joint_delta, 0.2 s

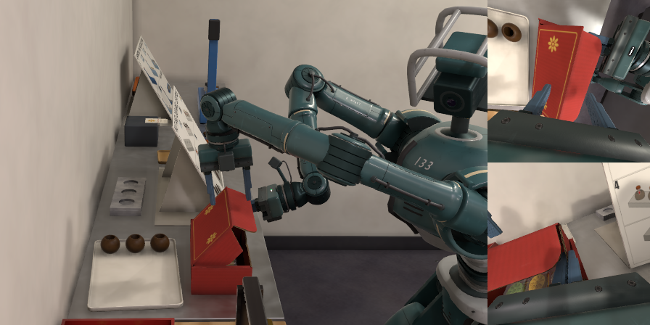R joints 117 15 -130 123 -151 85 136, 518 -77 972, 94 -7 -33, -10 -99 -9, 2. L joints 112 3 -101 49 -60 103 -43, 529 26 1056, -15 -1 -99, -99 -1 15, 67. Torso joints 328. Base. Camera 641 1398 1633, -9 -94 -34, -100 8 5

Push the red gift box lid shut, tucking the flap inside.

R499499500498500500500498 L495506499514498491506488
